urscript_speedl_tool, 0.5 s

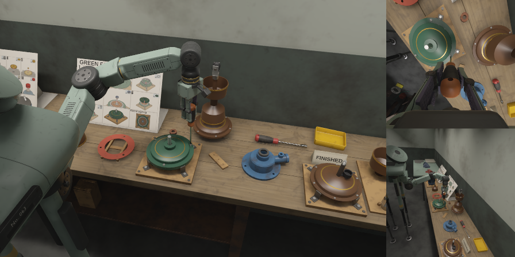R -6 705 914, 0 100 0, 65 0 76, 30. Base. Camera 934, 0 65 76, 100 -1 0

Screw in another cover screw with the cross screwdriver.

speedl(in_tool([-0.002, -0.005, 0.000, 0.00, 0.00, -2.03]), a=5)
rq_move(209)
set_base([0.000, 0.000, 0.000])
